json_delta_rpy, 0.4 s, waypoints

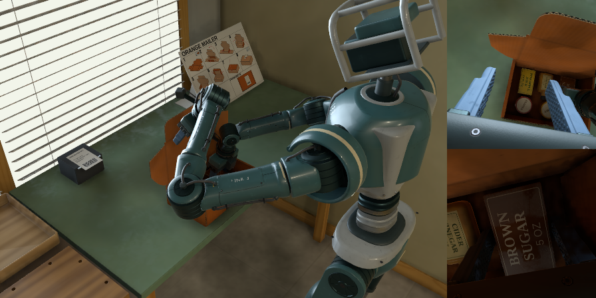R 553 -5 25, 23 0 -97, 1 -100 0, 68. L 515 190 327, 57 0 -82, 0 -100 0, 60. Base. Camera -333 1044 1165, 51 -62 -60, -77 -63 0

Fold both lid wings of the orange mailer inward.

{"right": {"position": {"x": -1.9, "y": -1.2, "z": 36.5}, "rotation": {"roll": 0.1, "pitch": -0.1, "yaw": 0.2}}, "left": {"position": {"x": 14.3, "y": 7.5, "z": -0.7}, "rotation": {"roll": 1.8, "pitch": 2.5, "yaw": -10.7}, "grip": 0.37}, "base": {"forward": 0.1, "left": -0.1, "turn_left": 0.0}}
